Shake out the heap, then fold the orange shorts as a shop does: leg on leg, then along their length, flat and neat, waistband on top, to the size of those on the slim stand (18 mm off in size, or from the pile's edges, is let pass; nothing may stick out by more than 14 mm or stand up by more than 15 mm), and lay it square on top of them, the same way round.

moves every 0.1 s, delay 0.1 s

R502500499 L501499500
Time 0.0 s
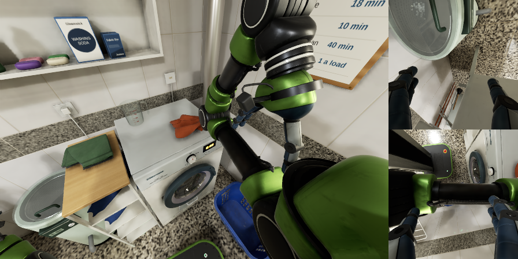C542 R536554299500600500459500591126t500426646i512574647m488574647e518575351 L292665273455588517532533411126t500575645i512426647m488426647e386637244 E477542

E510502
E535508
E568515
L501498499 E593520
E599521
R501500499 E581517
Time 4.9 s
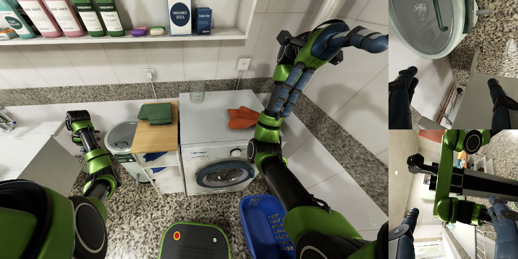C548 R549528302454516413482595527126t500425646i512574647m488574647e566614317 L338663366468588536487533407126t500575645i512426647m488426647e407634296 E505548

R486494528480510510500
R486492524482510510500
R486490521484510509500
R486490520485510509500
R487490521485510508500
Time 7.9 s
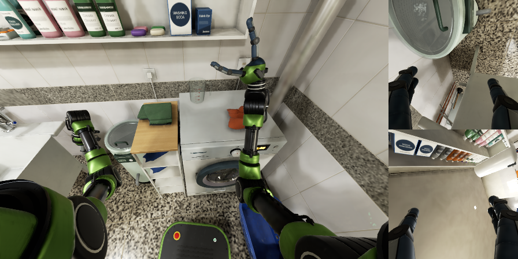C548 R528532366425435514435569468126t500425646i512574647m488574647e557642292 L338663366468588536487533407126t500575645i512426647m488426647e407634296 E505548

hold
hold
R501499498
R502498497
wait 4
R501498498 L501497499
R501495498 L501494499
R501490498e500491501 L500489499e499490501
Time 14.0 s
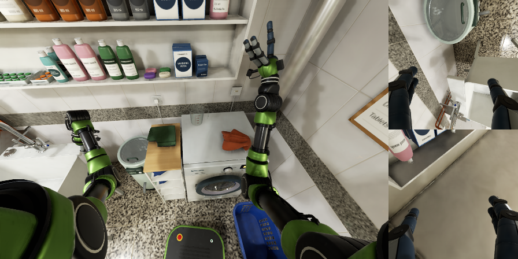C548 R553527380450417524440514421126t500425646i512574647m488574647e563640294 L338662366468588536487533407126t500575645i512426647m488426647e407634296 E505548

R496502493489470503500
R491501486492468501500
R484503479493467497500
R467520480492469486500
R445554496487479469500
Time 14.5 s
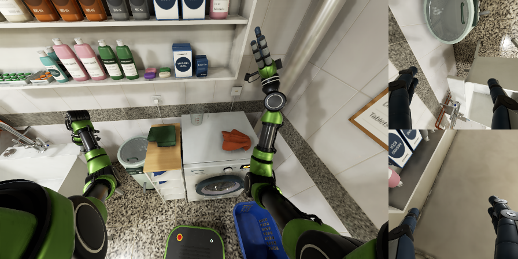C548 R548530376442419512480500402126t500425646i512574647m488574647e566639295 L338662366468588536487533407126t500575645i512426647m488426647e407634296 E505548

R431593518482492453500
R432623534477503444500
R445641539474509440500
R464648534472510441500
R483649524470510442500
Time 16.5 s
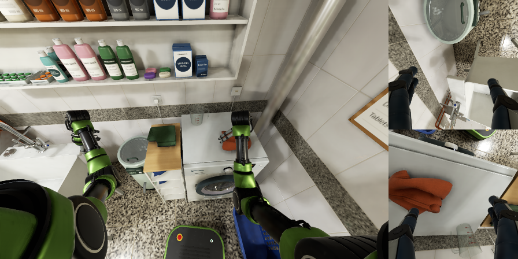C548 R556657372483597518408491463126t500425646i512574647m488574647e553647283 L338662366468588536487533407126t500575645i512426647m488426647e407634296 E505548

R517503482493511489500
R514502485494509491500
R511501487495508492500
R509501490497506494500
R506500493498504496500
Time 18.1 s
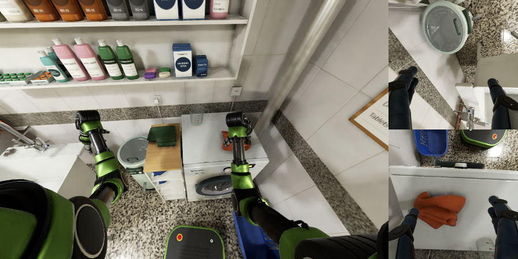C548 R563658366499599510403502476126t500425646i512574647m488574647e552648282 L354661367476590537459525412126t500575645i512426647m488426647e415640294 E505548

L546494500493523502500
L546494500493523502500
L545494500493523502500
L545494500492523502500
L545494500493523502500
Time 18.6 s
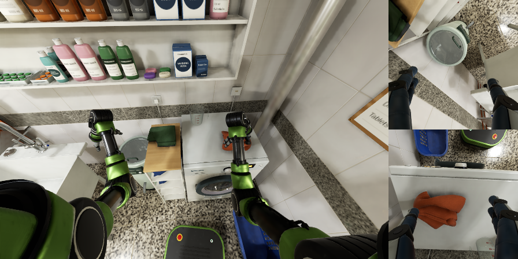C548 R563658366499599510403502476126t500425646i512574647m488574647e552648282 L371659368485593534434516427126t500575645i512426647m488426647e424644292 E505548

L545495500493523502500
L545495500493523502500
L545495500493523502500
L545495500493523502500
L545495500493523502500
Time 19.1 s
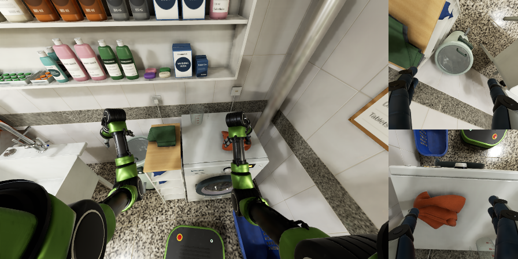C548 R563658366499599510403502476126t500425646i512574647m488574647e552648282 L388658368492595529414508449126t500575645i512426647m488426647e431647290 E505548

L544495501493523502500
L544495501493523502500
L544496501493523502500
L545496501493523502500
L545495501493523502500
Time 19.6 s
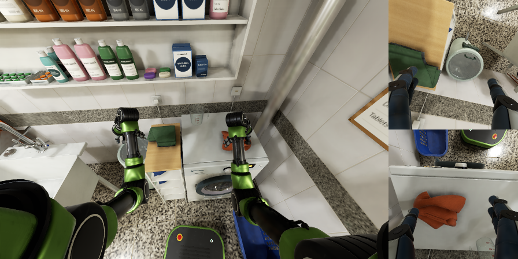C548 R563658366499599510403502476126t500425646i512574647m488574647e552648282 L405656369496598521403501477126t500575645i512426647m488426647e437648289 E505548

L545495501493523502500
L543495500494522502500
L531496500496517501500
L518498499
hold
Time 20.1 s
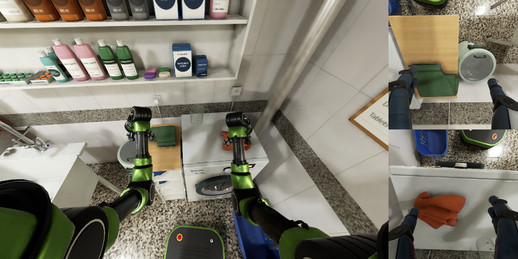C548 R562658366499599510403502476126t500425646i512574647m488574647e551648282 L419655369499599514400498503126t500575645i512426647m488426647e442648289 E505548

hold
L501499499
L501499499500500500500
hold
B506498500
B516495500
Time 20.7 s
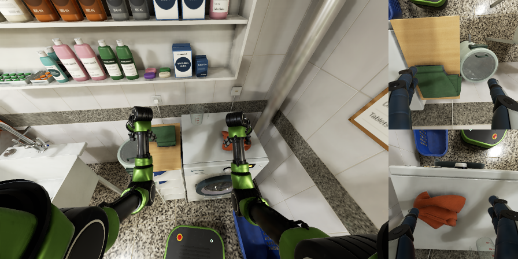C548 R563658366499599510403502476126t500425646i512574647m488574647e552648283 L420655369499599514400498504126t500575645i512426647m488426647e443648290 E505548

B528492500
B537489499
B545487499
B550485499
B552485500
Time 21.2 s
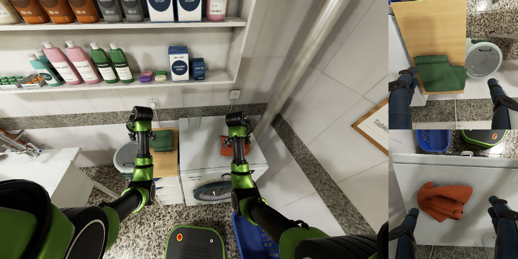C548 R563658367499599511403502476126t500425646i512574647m488574647e552647283 L420655370499599514400499504126t500575645i512426647m488426647e443648290 E505548

L500498497 B549485500
B544487499
B537489499
B527492500
B516495500
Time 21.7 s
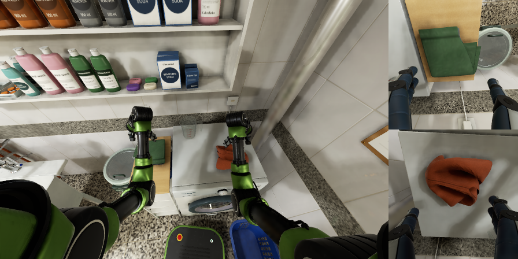C548 R562658365499599510403501476126t500425646i512574647m488574647e551648282 L420655369499599514400498504126t500575645i512426647m488426647e442648289 E505548

hold
hold
hold
hold
hold
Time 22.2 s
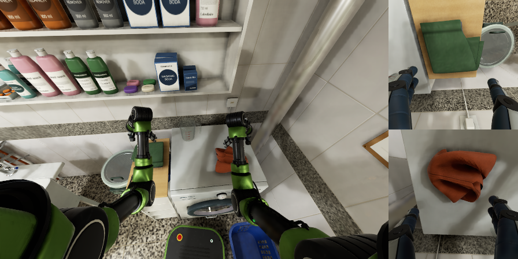C548 R563657366499599511403502476126t500425646i512574647m488574647e552648282 L420655369499599514400498504126t500575645i512426647m488426647e443649289 E505548

hold
hold
hold
hold
hold
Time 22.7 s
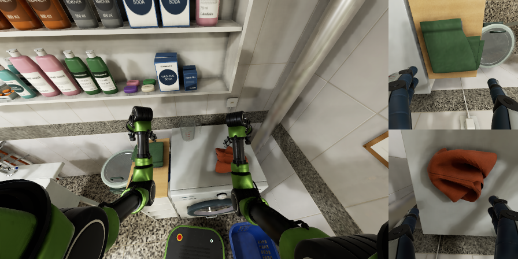C548 R563658366499599510403501476126t500425646i512574647m488574647e552648282 L420655369499599514400498504126t500575645i512426647m488426647e442648289 E505548

hold
hold
R509498497501499500500 L517500494500504500500t500497500i500504500m500504500
R518496494503498499500 L534501488501508500500t500488500i500512500m500512500
R526494492504498499500 L549501483501511500500t500488500i500512500m500512500
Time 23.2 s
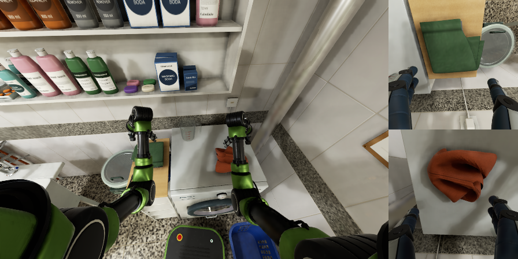C548 R563658366499599511403502476126t500425646i512574647m488574647e552648282 L420655369499599514400498505126t500575646i512427647m488427647e443648289 E505548

R530493491505497499500 L556501481501512500500t500489500i500511500m500511500
R531493491505497499500 L557501481501513500500t500489500i500511500m500511500
R531494491505497498500 L557502482501513500500t500489500i500511500m500511500
R531494491505498498500 L557502482501513500500t500489500i500511500m500511500
R530493492505498498500 L557502482500513500500t500489500i500511500m500511500
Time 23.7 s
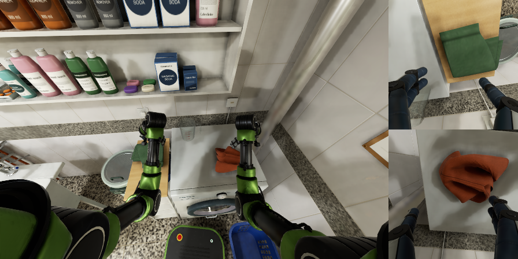C548 R574656364500599517404505473126t500425646i512574647m488574647e556650277 L442656363501599516402498522090t500554646i512447647m488447647e450652280 E505548

R530494491505497499500 L557502481500513500500t500489500i500511500m500511500
R530494491505497499500 L557502481500513499500t500489500i500510500m500510500
R531494491505497499500 L557502481501513499500t500492499
R530493491505497498500 L556502481501513499500t500498500i500502500m500502500
R530493492505497498500 L556502481501513500500t500493499i500506499m500506499
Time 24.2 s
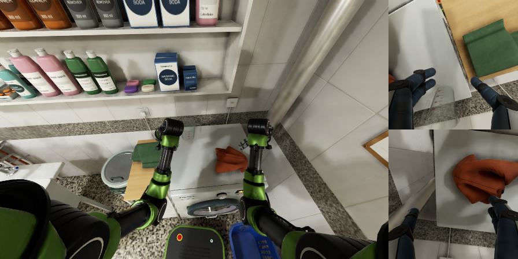C548 R586653361501597523405508470126t500425646i512574647m488574647e560652273 L465657356504599516408497538062t500540645i512461647m488461647e456654275 E505548

R530493492505497498500 L556502482501513500500t500499500i500501500m500501500
R530493492505498498500 L556502482501513500500
R529494491505498498500 L557502482500513499500t500502500
R526495488505498499500 L557503484499513500500t500502500
R523495486504498499500 L557504486498512500500
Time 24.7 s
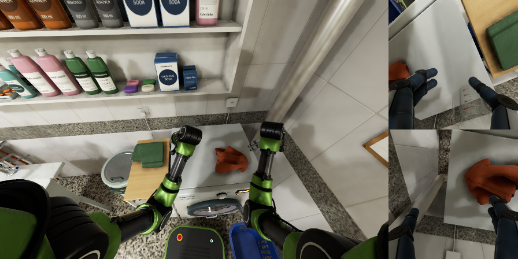C548 R598651358502596530406512467126t500425646i512574647m488574647e564653270 L486658350506599516415496553059t500538645i512462647m488462647e462654272 E505548

R521495484504498499500 L557506488498511501500
R520495483504498498500 L558507489497510501500
R519496482504498499500 L558507489497510502500
R519496482504498499500 L557506489497510502500
R518495482504499499500 L557506489497510502500
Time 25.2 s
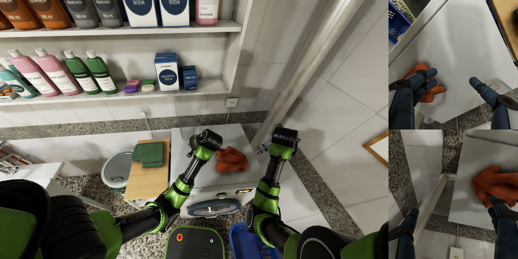C548 R606650353502594535408515465126t500425646i512574647m488574647e565655264 L509660346506599512424497565060t500539645i512462647m488462647e471651274 E505548

R518496482503499499500 L557506489497510501500
R518495482503499498500 L557506489497510501500
R519496483503498499500 L557506489498510501500
R518496483504498499500 L557507489498511502500
R519495482504498499500 L557507489497511502500
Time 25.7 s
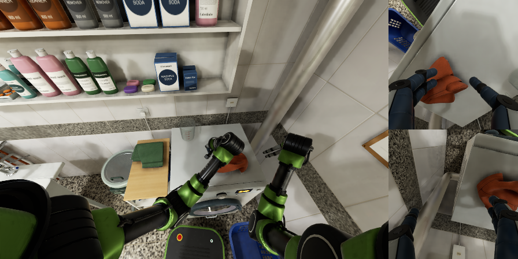C548 R614648347503592539408518464126t500425646i512574647m488574647e566656259 L531663343504600507433497575060t500539645i512462647m488462647e482646276 E505548

R519495482504498499500 L558506489497510502500
R519495482504499498500 L557506489497510501500
R518496482504499499500 L557506489497510501500
R518496482504499499500 L557506489497510501500
R518495482503498499500 L557506489498510501500
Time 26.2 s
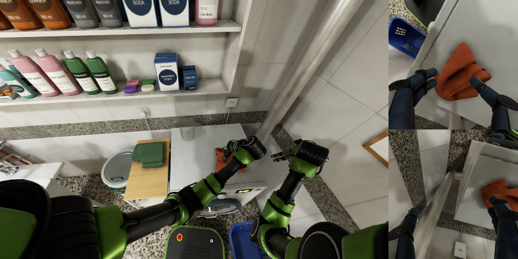C548 R621647340503590544409521463126t500425646i512574647m488574647e567657255 L553666339502600503444499583060t500539645i512462647m488462647e495638278 E505548

R517495483503498499500 L554505490498510501500
R513496488 L540504492
L522501495499504500500
R502499496501500499500 L508500497
R499499498
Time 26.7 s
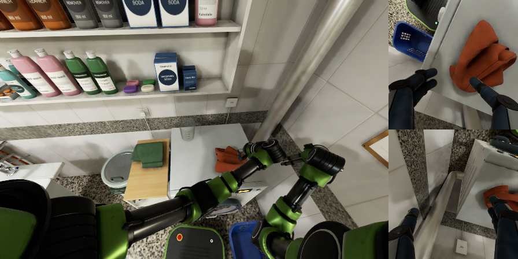C548 R627646336503588546410523462126t500425646i512574647m488574647e567657253 L570668336500600500453500588060t500539645i512462647m488462647e504630279 E505548

hold
hold
hold
hold
R498499500
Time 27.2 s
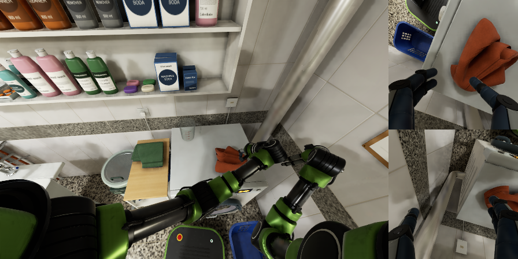C548 R627646336503588547410523462126t500425646i512574647m488574647e567657253 L570668336500600500453500588060t500539645i512462647m488462647e504630279 E505548

R497499500 L498499499
hold
hold
hold
hold
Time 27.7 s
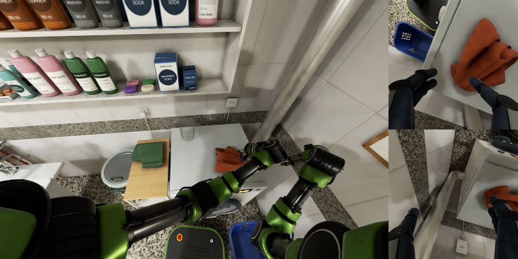C548 R626646336503588547410524462126t500425646i512574647m488574647e567657253 L570668336500600500453500588060t500539645i512462647m488462647e504630279 E505548

L506513500500498500500t500495500i500505500m500505500
L514528502500497500500
L520541503500495500500t500495500i500505500m500505500
L522544503500494500500
L516539502t500488498i500510498m500510498
L509531500t500497499i500503499m500503499
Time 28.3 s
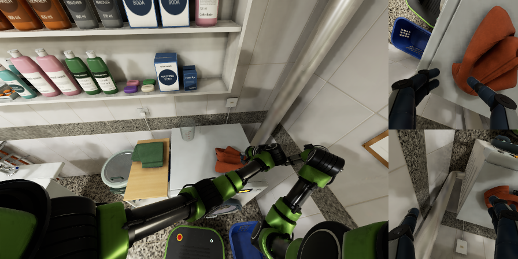C548 R627646336504588547410524462126t500425646i512574647m488574647e567657253 L575678337500600500449500586050t500534645i512467647m488467647e508625280 E505548

L502525499t500489498i500509498m500509498
L499521498t500504501i500497501m500497501
L498520499
L499520499
L499521499
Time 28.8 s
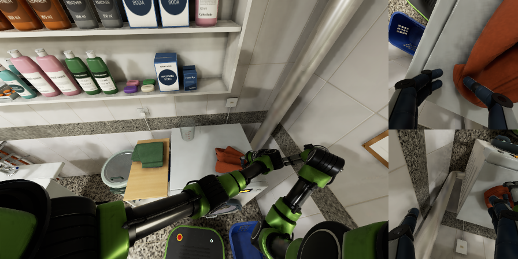C548 R626646336504588547410524462126t500425646i512574647m488574647e567657253 L578690338500600500447500585043t500530645i512470647m488470647e512620282 E505548

L499520499
L499514499
hold
hold
Lt500501501
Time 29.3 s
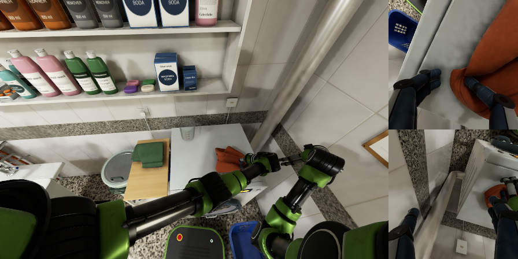C548 R626646336503588547410524462126t500425646i512574647m488574647e567657253 L578695338500600500447500585045t500531645i512469647m488469647e514617283 E505548

hold
hold
L497503498t500497501i500504500m500504500
L497502498t500496501i500505500m500505500
Lt500496500i500505500m500505500
L498502498t500495500i500505500m500505500
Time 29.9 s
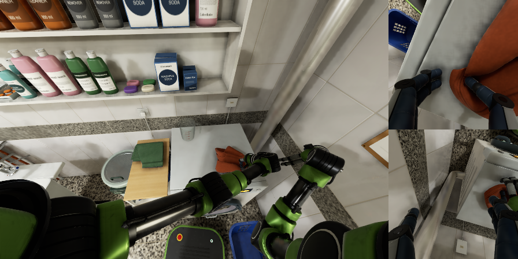C548 R627646336503588547410524462126t500425646i512574647m488574647e568657253 L578695338500600501447499585040t500530646i512473647m488473647e514617283 E505548

Lt500495500i500505500m500505500
Li500505500m500505500
Lt500496500i500505500m500505500
Lt500496500i500505500m500505500
Lt500496500i500505500m500505500
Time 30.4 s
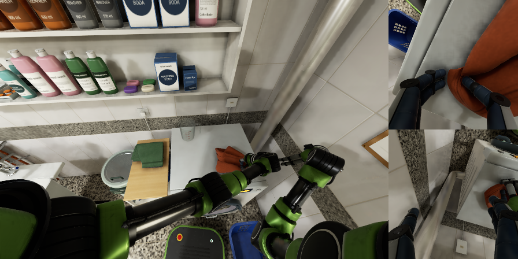C548 R627646336503588547410524462126t500425646i512574647m488574647e567657253 L578695338500600501447499585028t500524645i512480647m488480647e514617283 E505548

Lt500496501i500505500m500505500
Lt500496501i500505500m500505500
Lt500496501i500505500m500505500
Lt500495500i500505500m500506500
Lt500495500i500505500m500506500
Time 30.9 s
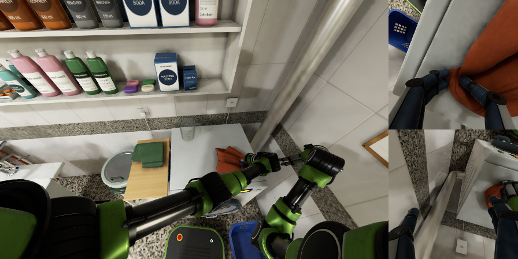C548 R627646336503588547410524462126t500425646i512574647m488574647e567657253 L578695338500600501447500585016t500519646i512486647m488486647e514617283 E505548

Lt500495500i500506500m500506500
Lt500501500i500506500m500507499
Lt500501500i500506500m500508499
Li500507500m500508499
Li500507499m500508499
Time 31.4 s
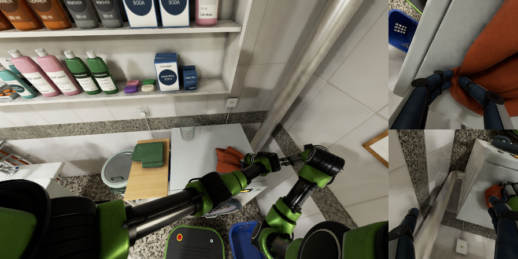C548 R627646336503588547410524462126t500425646i512574647m488574647e567657253 L578695338500600500447500585010t500519646i512493647m488491648e514617283 E505548

Li500504499m500506498
Lt500486495i500511495m500513494
Lt500474488i500519489m500522488
Lt500467481i500524484m500527483
Lt500471483i500522486m500523486
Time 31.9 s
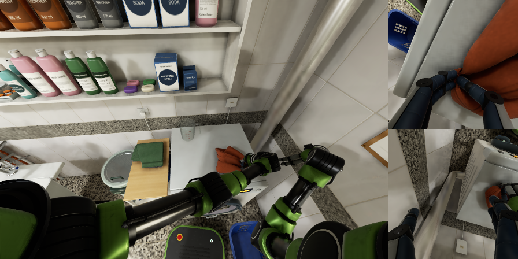C548 R627646336503588547410523462126t500425646i512574647m488574647e567657253 L578695338500600500447500585000t500514644i512500645m488499645e514617283 E505548

hold
hold
L496492498
L494484498500501500500t500472484
L493475499m500521487
L493471499500501500500
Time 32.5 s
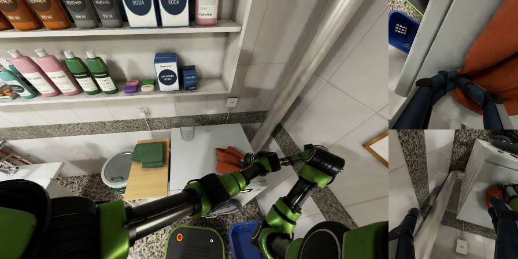C548 R626646336503588547410523462126t500425646i512574647m488574647e567657253 L577692338500600500448500585000t500513643i512500645m488500645e511621281 E505548

L493469499500501500500
L493469499
L493470499500502500500
L493469499
L493470499
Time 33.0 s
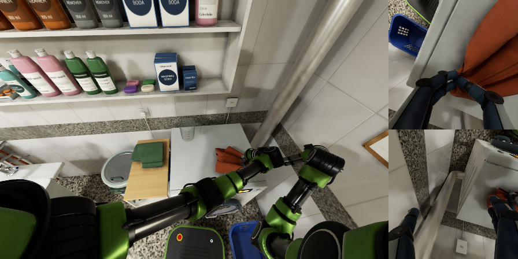C548 R626646336503588547410523462126t500425646i512574647m488574647e567657253 L575680338500600500449500586000t500513643i512500645m488500645e508625280 E505548

L492469499500501500500
L489466500502502499500
L484462502504503499500
L480459503506503498500
L477458503507503498500
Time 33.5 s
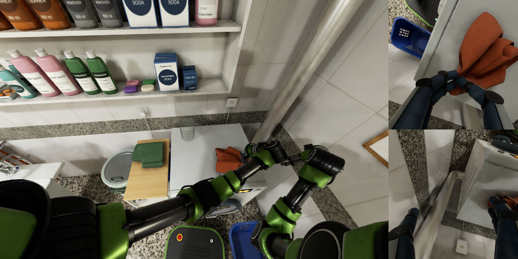C548 R626646336503588547410523462126t500425646i512574647m488574647e567657253 L571667338502600503452498588000t500513643i512500645m488500645e505629279 E505548

L476458503507503498500
L477458503507503498500
L477458503507503498500
L477457503507503497500
L477457503507503497500
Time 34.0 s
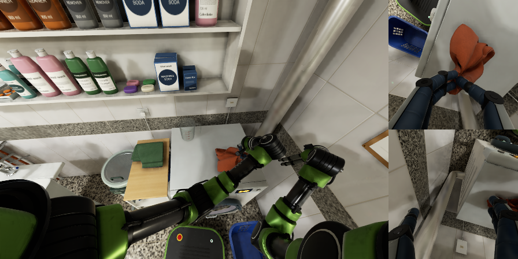C548 R626646336503588547410523462126t500425646i512574647m488574647e567657253 L563651340505599513455491589000t500513643i512500645m488500645e500634278 E505548

L477457503507503497500
L477457503507503498500
L477458503507503498500
L477458503507504498500
L476458503507503498500
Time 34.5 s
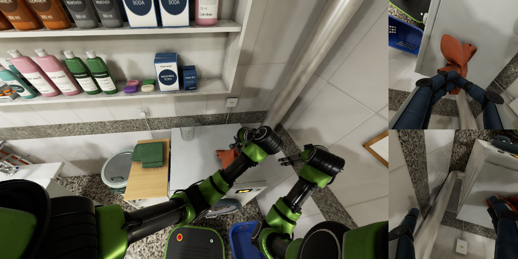C548 R627646336503588547410523462126t500425646i512574647m488574647e567657253 L554635342510597521459484590000t500513643i512500645m488500645e498636278 E505548

L476459502508503498500
L475459501509503498500i500521487
L474460500509503498500
L474460500510502498500
L474461500510502499500
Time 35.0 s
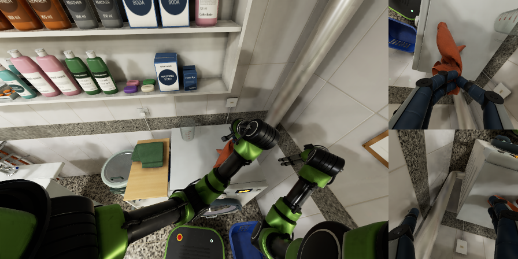C548 R627646336503588547410523462126t500425646i512574647m488574647e567657253 L545620343513594531462476589000t500513643i512500645m488500645e497636279 E505548

L474461500510502499500
L474461500510502499500
L473461499510502499500
L473461499510502498500
L473461499510502498500
